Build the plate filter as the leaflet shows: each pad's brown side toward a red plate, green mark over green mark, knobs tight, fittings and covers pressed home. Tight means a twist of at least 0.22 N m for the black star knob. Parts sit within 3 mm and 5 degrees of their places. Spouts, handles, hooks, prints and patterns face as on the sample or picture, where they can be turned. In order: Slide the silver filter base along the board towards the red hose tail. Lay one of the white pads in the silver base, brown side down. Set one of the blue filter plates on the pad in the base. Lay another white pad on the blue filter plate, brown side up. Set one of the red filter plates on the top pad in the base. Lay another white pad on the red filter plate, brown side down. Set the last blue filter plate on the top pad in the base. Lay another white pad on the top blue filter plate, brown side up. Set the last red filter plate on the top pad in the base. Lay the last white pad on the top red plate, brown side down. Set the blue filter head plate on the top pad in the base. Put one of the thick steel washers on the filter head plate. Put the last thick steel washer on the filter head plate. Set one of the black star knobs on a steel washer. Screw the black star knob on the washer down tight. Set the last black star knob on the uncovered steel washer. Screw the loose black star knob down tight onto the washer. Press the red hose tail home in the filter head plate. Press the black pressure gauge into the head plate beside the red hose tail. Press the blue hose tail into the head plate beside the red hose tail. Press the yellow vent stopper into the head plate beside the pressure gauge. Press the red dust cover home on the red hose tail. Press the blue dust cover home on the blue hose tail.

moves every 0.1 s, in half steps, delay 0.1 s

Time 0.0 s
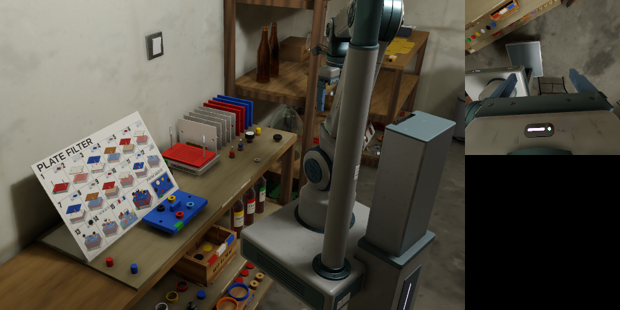C529 R575627568500600501574500567110e571544484

hold
B500500496
B498500487
B496500473
B494500457
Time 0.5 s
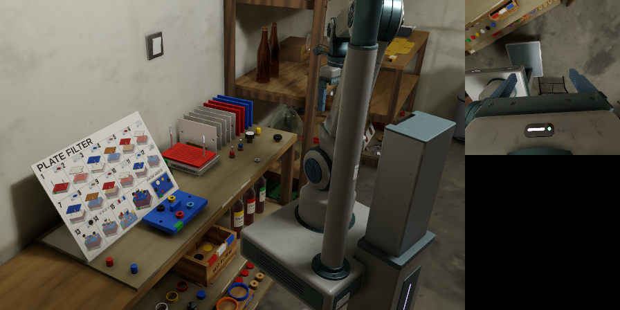C529 R578627568500600501576500565110e572544484

R502500499 B493500444
R502500501 B492501434
B491501427
B490501421
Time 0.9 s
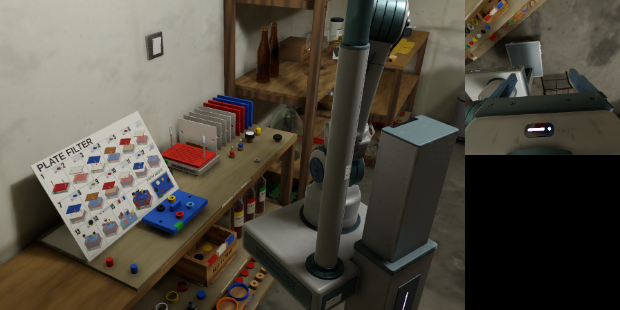C529 R594627563500600501586500551110e574544481

B489501418
B489501416
B489501417
B489501421
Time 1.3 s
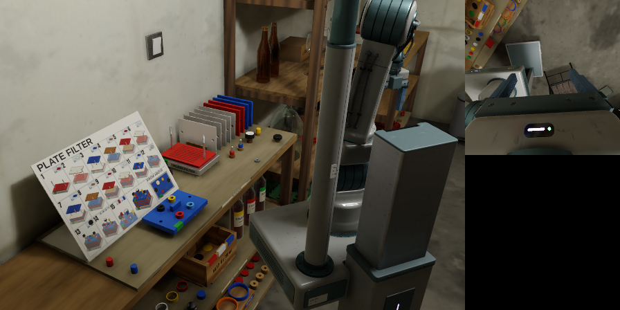C529 R615627552500600501595500530110e576544477

R500500500 B490501429
B492501438
B494500450
B495500462
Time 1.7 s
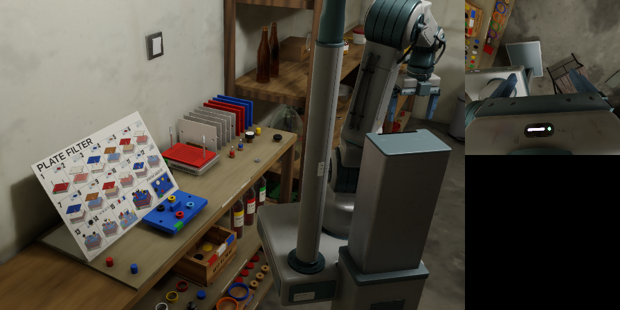C529 R629627540500600501599500512110e577544473

B497500476
B499500488
R498500501 B508500489
B522500478
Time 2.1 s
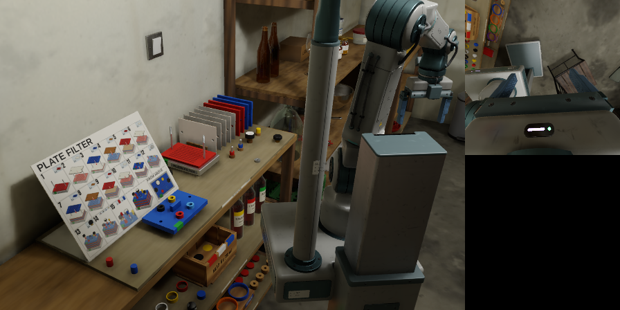C529 R632627536500600501600500508110e577544472

B539499459
B552497444
B560496435
R502500501 B562496434
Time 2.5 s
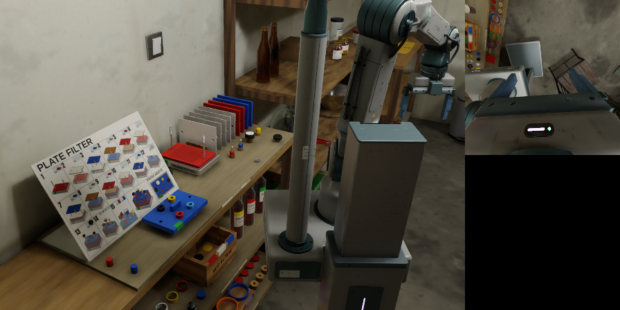C529 R640627547500600501600500494110e577544490

B560497438
B552497447
B539498459
B523499476
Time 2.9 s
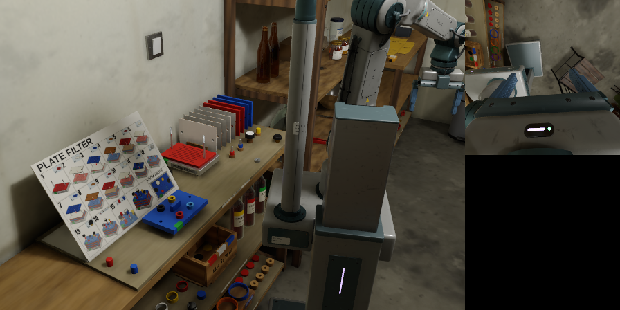C529 R651627558500600500598500479110e580544511

hold
R499498498
hold
hold
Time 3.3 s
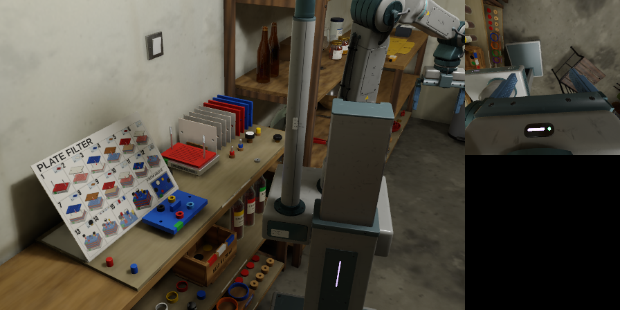C529 R652627558500600501597500477110e581544513

hold
hold
hold
R499500502
R498500508
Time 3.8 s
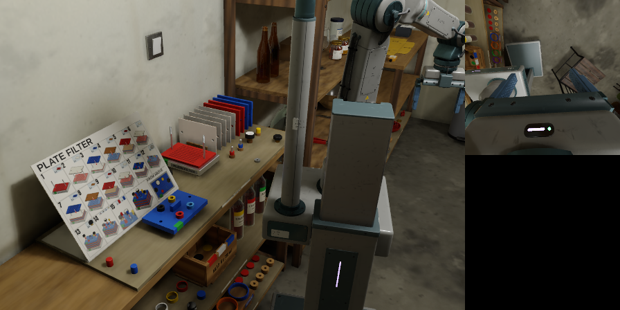C529 R652627559500600501597500478110e581544513

R495500524
R490500543498498499500
R484500562496498499500
R473502580496498499500
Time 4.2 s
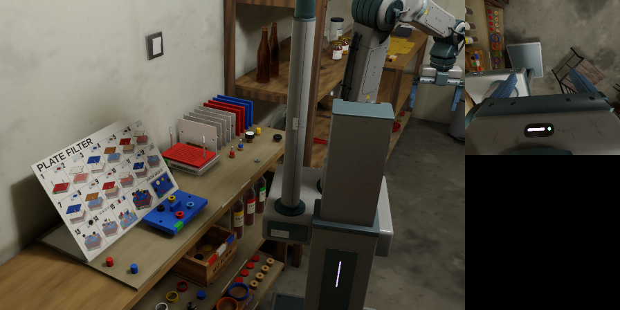C529 R650627566501600499598499478110e582544516

R462502595497498497500
R447504612
R429508623497496497500
R409512630497496497500
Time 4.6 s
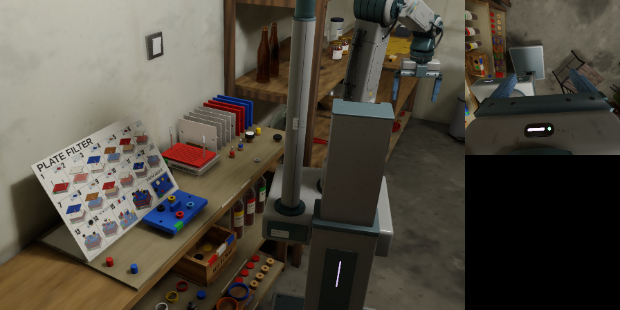C529 R640628587503600497598497480110e585543525

R385516634497494497500
R359518630498494499500
R334522623498494499500
R312528611498496499500e476508570
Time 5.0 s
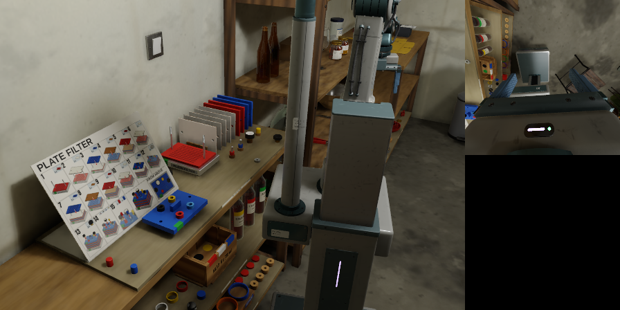C529 R613631613504600494599495484110e584544538

R293532593498498499500
R272536578501500498500
R259542558501502498500
R270542532502508499500
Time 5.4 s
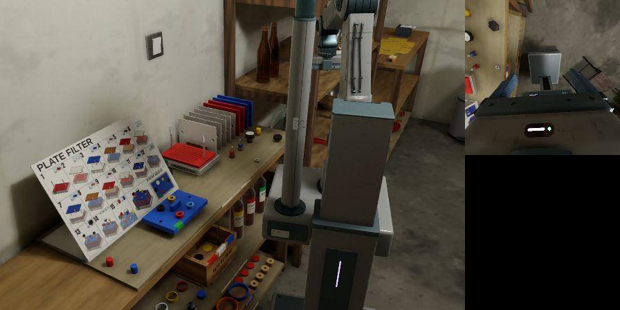C529 R570638628506600493598493484110e576546551

R274542512506512500500e424522547
R278542497508516500500
R289542481508520500500
R305540467508522502500
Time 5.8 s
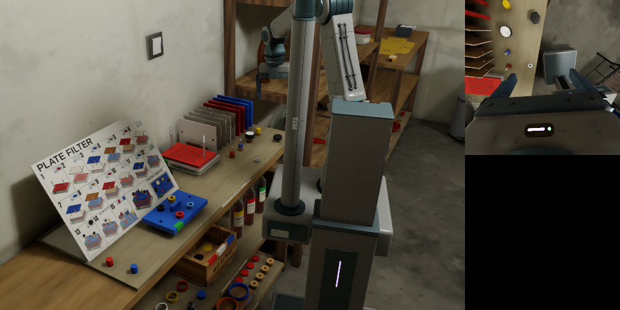C529 R526647627506600496596493474110e560551560

R321538455507520504500
R335538445507520506500
R355534440505518505500
R373532437503516505500
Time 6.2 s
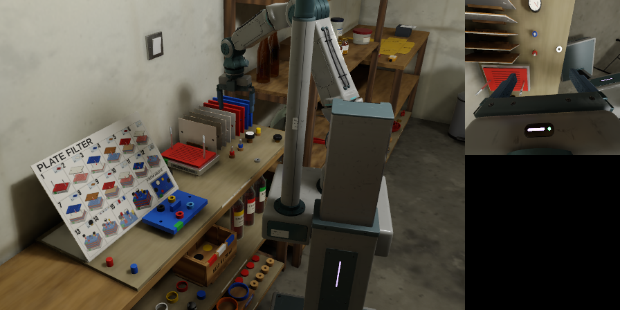C529 R492654617504600499592496461110e545557561

R393528438503514505500
R412524444503512505500
R434518454501510504500
R454512466499506504500
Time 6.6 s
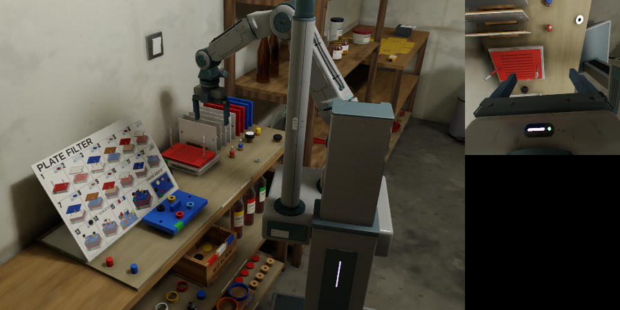C529 R475659606501600500589499454110e537560559

R473508478499504502500
hold
hold
hold
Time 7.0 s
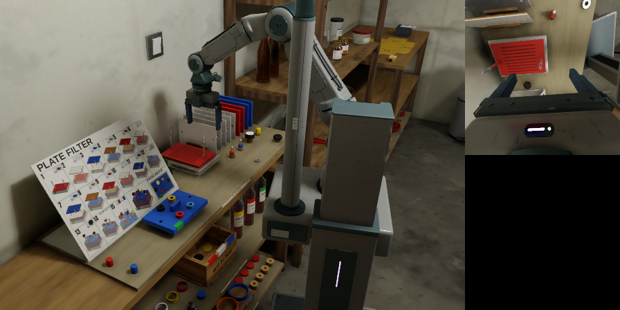C529 R470660602501600500587500451110e534561558

R500500500
hold
R500500500
R500500500500500500460
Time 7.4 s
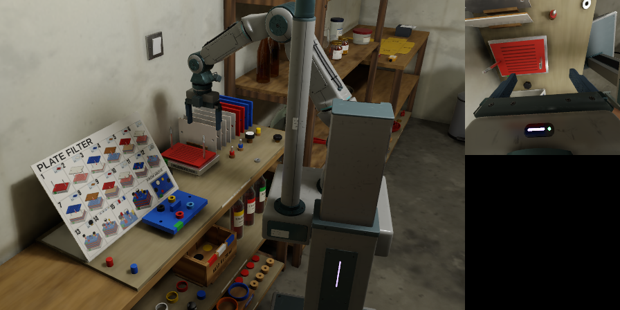C529 R470660602500600500587500451110e534561558

R500500500500500500460
R500500500500500500460
R500498500500500500460
hold
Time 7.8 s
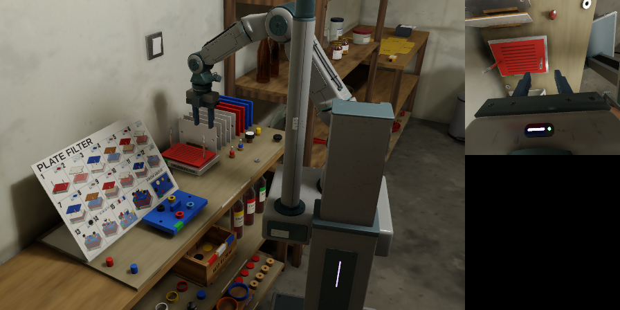C529 R470660602500600500587500451030e534561558

hold
R502500501
hold
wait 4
R498512499499500502504
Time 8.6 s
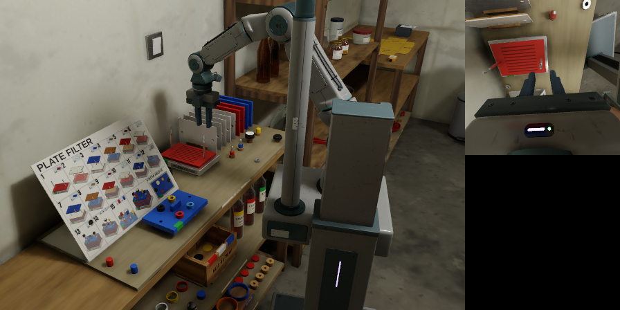C529 R470660602500600500587500451030e534561558

R498528501
R498550501502500501500
R497566503
R498574501502500501500
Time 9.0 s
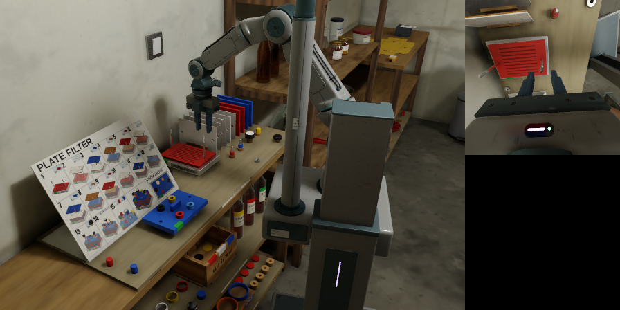C529 R470669603500600501587501451034e531564560

R499574502
R501570498
R501568498
R501556498
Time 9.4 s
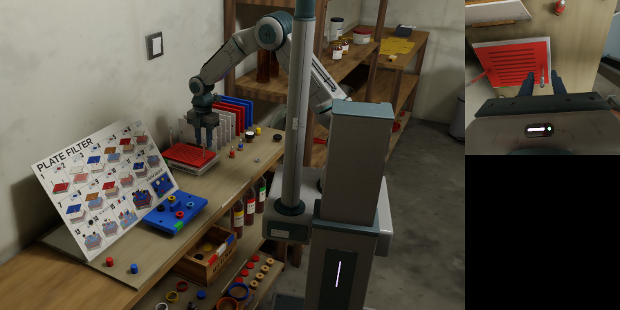C529 R469683603499600501587501451034e526570563

R500540500
R500520500
hold
hold
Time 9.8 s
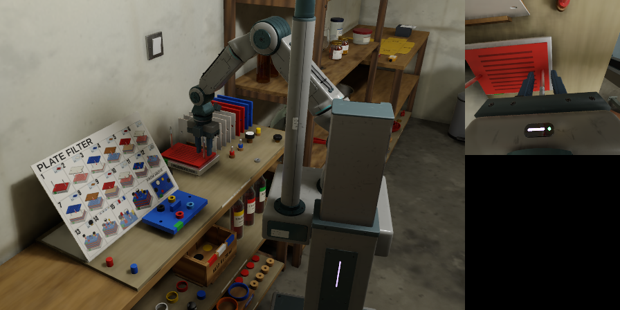C529 R469689603499600501587501451034e524572565

R502498499500500500466
hold
hold
R502500499
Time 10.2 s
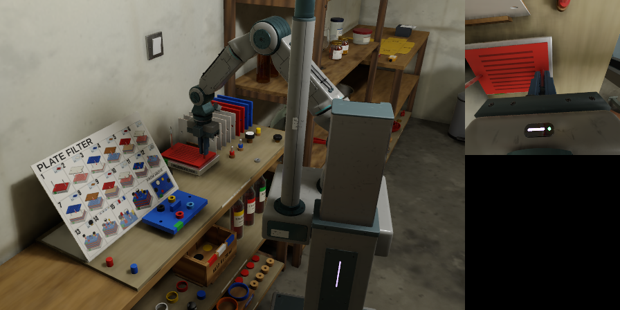C529 R469688603499600501587501451008e524572565

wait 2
R505498497
R510494495
R520494489
R530492484
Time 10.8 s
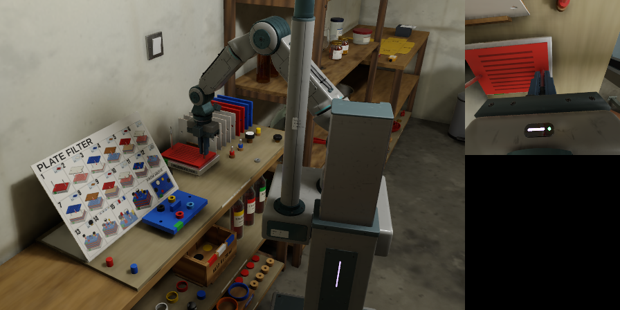C529 R469688603500600501587501451008e524572564

R540492478
R548492472
R552492471
R557492468
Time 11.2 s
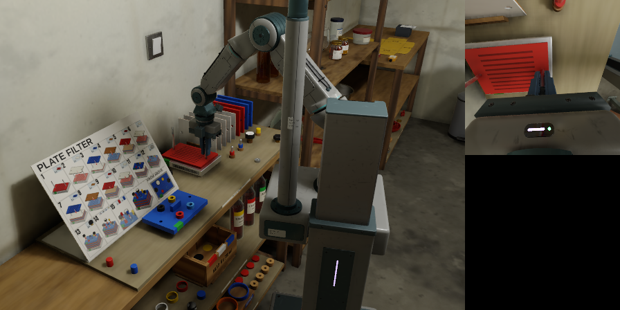C529 R472689601499600501587501451008e528567563

R559490469
R558490471
hold
R535490485
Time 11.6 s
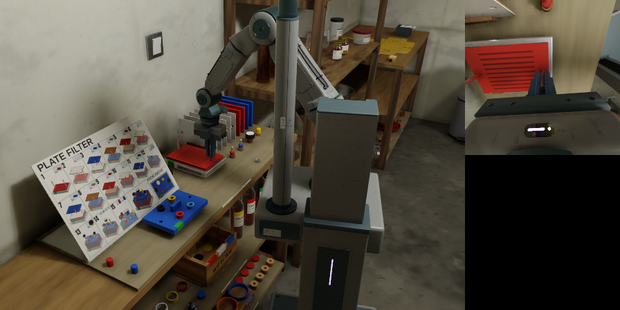C529 R477689598500600501587501451008e533563560

hold
hold
hold
R502494499
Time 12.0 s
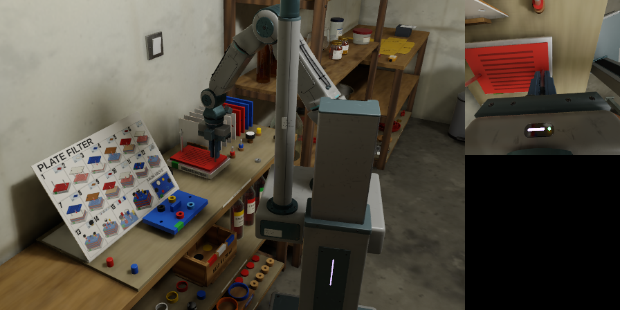C529 R480689597500600501587501451008e532563561

R493498502499500502522
R489498503
hold
R480508503
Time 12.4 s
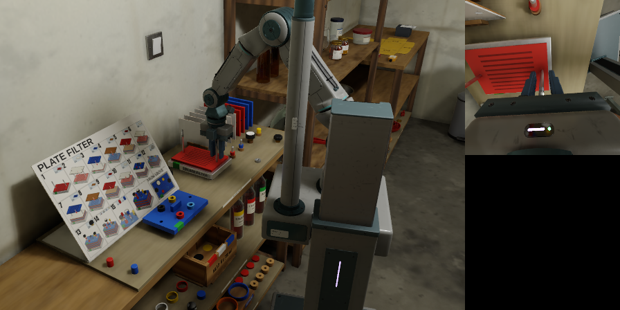C529 R481687596499600501587501451030e530566562

R490506499
R501484498
R500466500
R499438502
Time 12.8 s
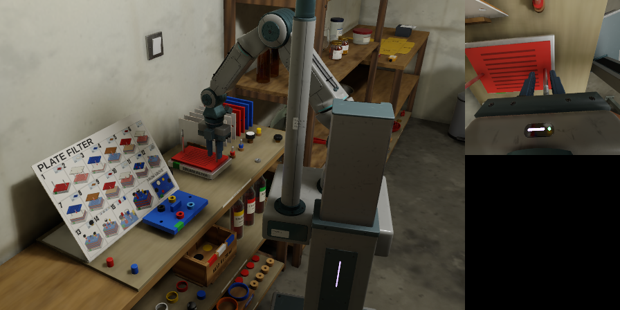C529 R479687597499600501587501451030e530565561

R502412501
R502398501502498501500
R499406502502496501500
R498430506505490505500
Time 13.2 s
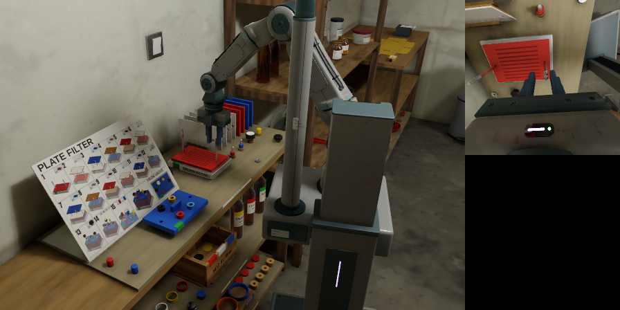C529 R479670597499600502588502452030e538558555

R497456510508484509500
R496472515513478512500
R492474521515472515500
R492478527518470518500
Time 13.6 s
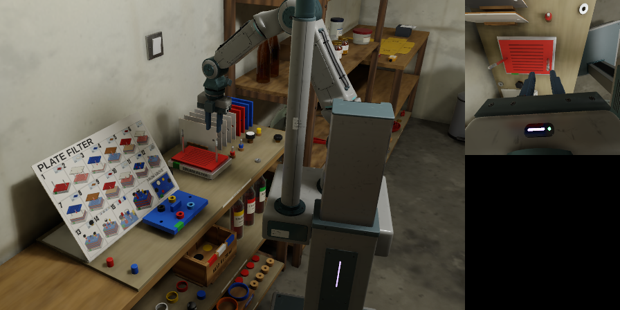C529 R478661599492599507592511463030e544554553

R492482529520468516490
R492488529521468514500
R489492530523470513500
R491494533523470513500
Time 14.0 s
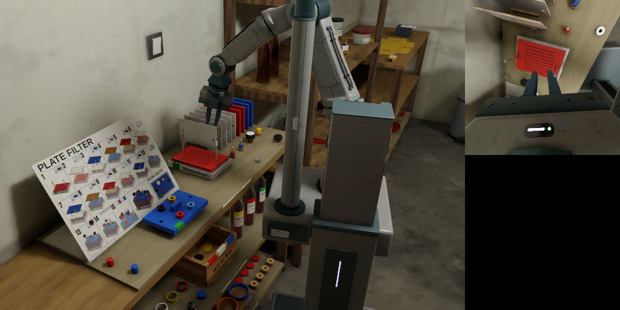C529 R476658604478596517596524487020e549552552

R491494533526470512500
R492496535526472510500
R490500535526472510500
R490502535527472508500
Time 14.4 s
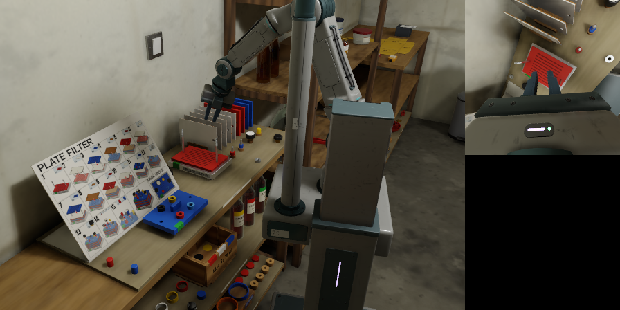C529 R475657611467590529594532511020e551552553

R490500535529474506500
R491500533531474507500
R491502533531474507500
R492504535532476505500
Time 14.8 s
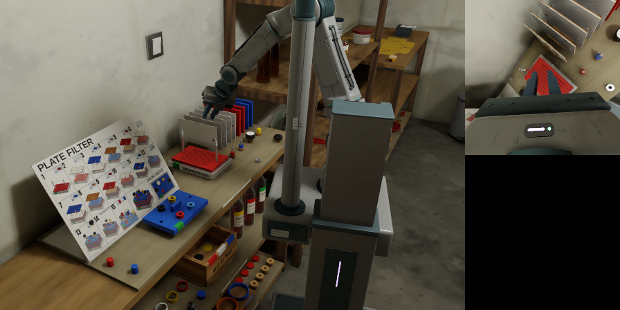C529 R472657618456581539588531535020e550552554

R492506535532476505500
R489506532531474507500
R491508533531474507500
R490508535531476509500
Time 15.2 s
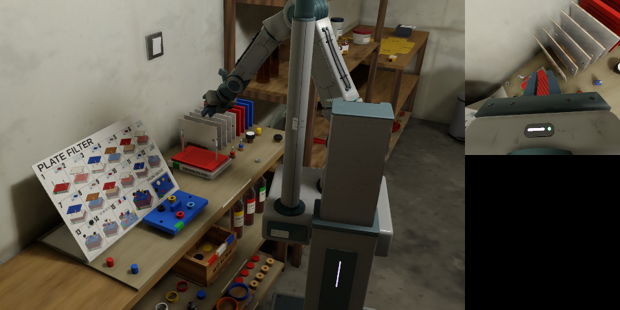C529 R470658625445570546579525556020e544555555

R491510533530476511500
R491512531528474512500e470526527
R492514529528474512500e470530533
R488516526530474513500e468534539
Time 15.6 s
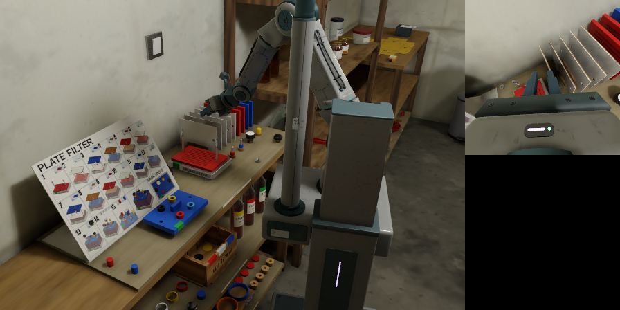C529 R468661631432556548566517573020e538560560

R492518527530476513500e467538543
R496520522530478513500
R496520515528482510500
R495518509523488509500
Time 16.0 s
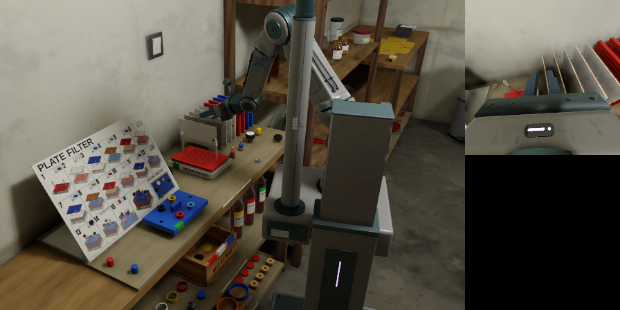C529 R467664636421540546553506585020e532568568

R496512507515494504500
R499506502508498502500
hold
hold
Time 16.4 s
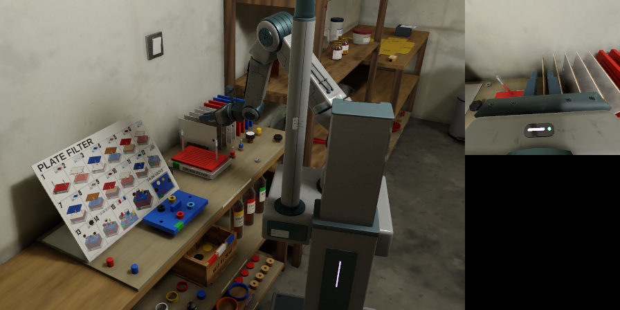C529 R466667637418533546549499587020e529571570

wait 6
R500498500
hold
hold
hold
R500508500
R500518500
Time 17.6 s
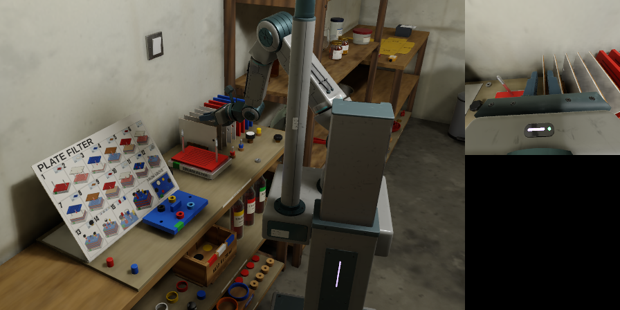C529 R466667637418533546549499587020e529571570

R502532501
R501538502
R501534502
R501524502
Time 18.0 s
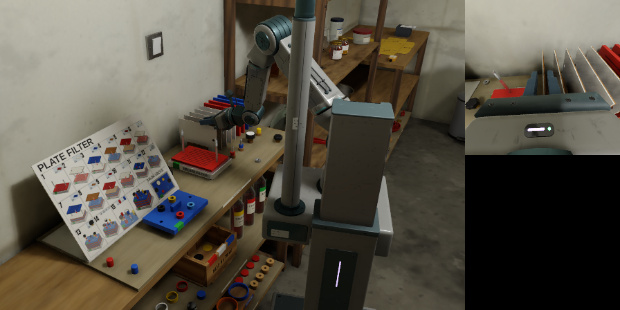C529 R466673637418533546549499587020e526576573

R502512501
hold
hold
R500500500500500500480
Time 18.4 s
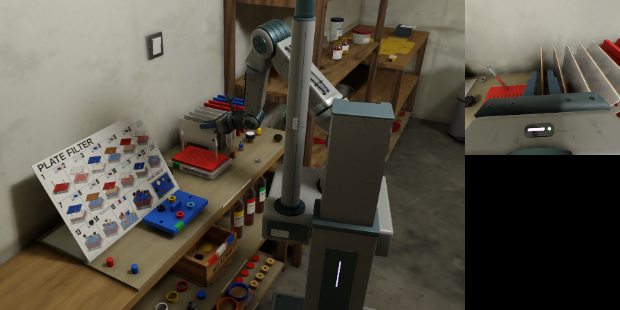C529 R466675637418533546549499587020e525577574

hold
hold
hold
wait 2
R500486500
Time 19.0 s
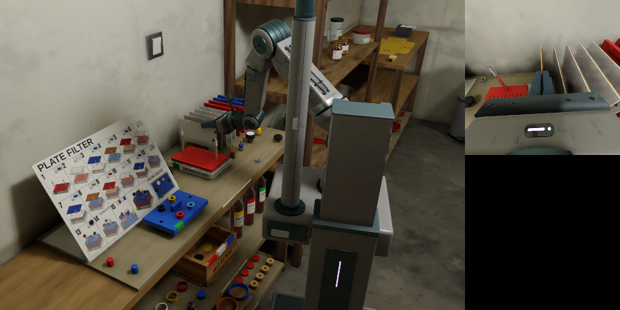C529 R466675637418533546549499587003e525577574

R501468498
R505436497e530456469
R510414495e543440458
R512402493498500501500e555434453
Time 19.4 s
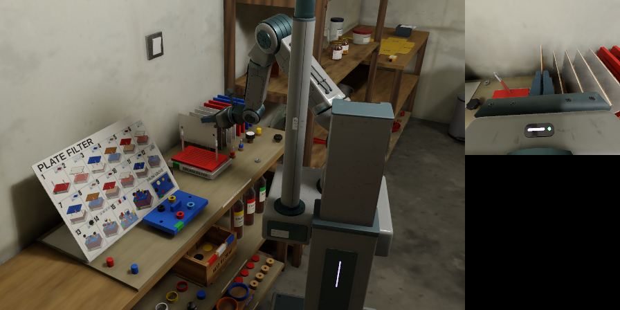C529 R467665637418533546549499587003e531569569

R515404492497500503500
R513418489494502507500
R515432485488502511500
R514444481480504519500
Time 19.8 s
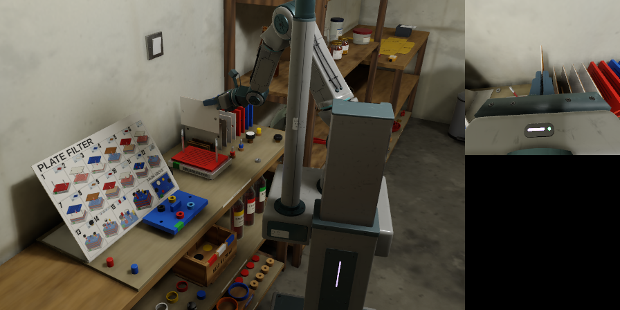C529 R470648635417532546550505587003e542559561

R517450478473504523500
R516462473470504525500
R514474473470504525500
R513490470470502525500
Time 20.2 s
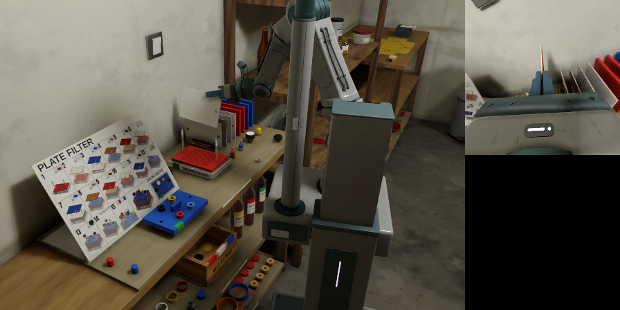C529 R473640630414527543549530582003e550554559

R510498472468502524500
R512504472468500524500
R510510474468500524500
R510516474466498524500e493510519
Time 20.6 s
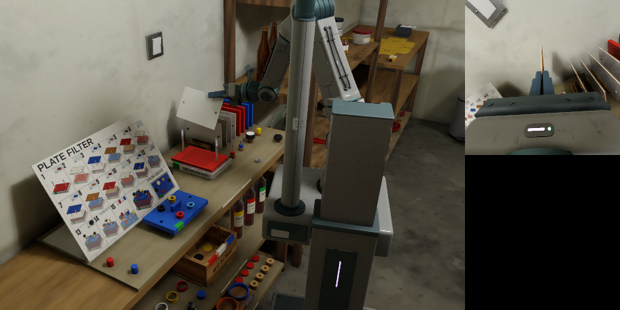C529 R475640624410521538543555572003e551554561

R507520475467498522500
R507522475467496522500
R507526477467494520500
R507532477465494519500
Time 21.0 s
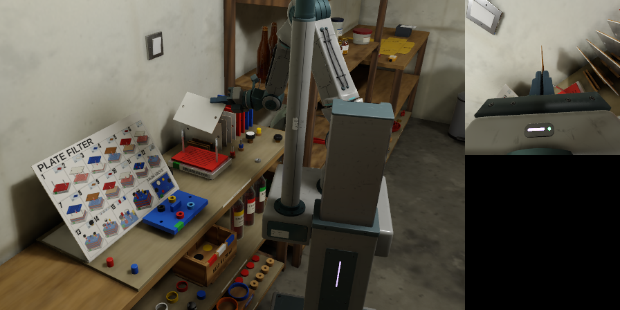C529 R477645619406516531532575557003e550557566

R504536478465494519500
R502542478464492517500
R501546482464492517500
R500550485469492514500
